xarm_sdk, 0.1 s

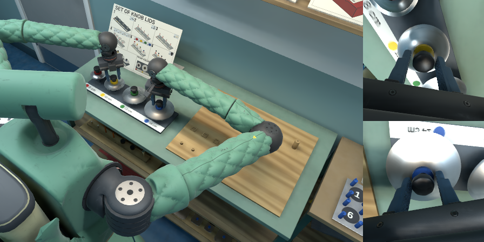R 598 59 91, 0 0 -100, -32 95 0, 42. L 599 339 96, 0 0 -100, 81 -59 0, 42. Base. Camera -149 -531 1124, 54 34 -77, 57 -82 4
right.set_servo_cartesian([597.9, 59.3, 90.8, -179.8, -0.1, -161.6])
right.set_gripper_position(322)
left.set_servo_cartesian([599.3, 338.8, 95.5, -179.9, -0.2, 53.7])
left.set_gripper_position(324)
base.move(0.0, 0.0, 0.0)

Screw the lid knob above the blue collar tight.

right.set_servo_cartesian([598.4, 59.5, 90.8, -179.8, -0.1, -133.2])
left.set_servo_cartesian([599.0, 338.4, 95.6, -179.9, -0.1, 82.2])
